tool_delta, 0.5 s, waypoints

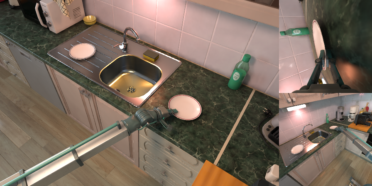R 194 945 709, 77 43 47, -37 90 -22, 3. Base. Camera 959, 0 74 67, 100 0 0

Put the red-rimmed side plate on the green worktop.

R500494499487500500515 B500500500
